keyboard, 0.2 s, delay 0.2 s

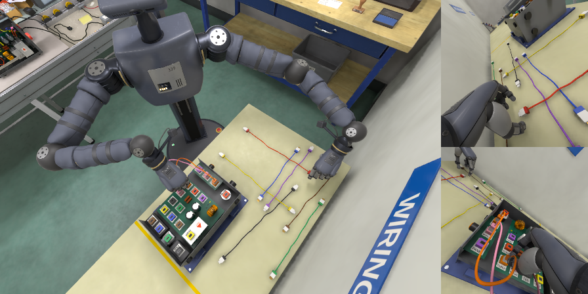R -195 737 212, 6 100 -2, 72 -6 -70, 0, tips 15 38 124, 16 53 126, 7 45 63, -10 42 56, -22 42 51. L 323 829 273, -3 100 -4, 65 5 75, 33, tips 15 -14 124, 15 -79 126, 6 -44 74, -10 -40 66, -21 -39 60. Base. Camera 862, -7 90 43, 100 8 0

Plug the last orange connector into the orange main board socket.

R> a1 r1 s1 z2 thumb -1 -17 4 index -3 18 4 middle 0 0 6 ring 0 -2 5 little 1 -3 5 L> f8 x20 thumb 0 -5 0 index 0 6 0
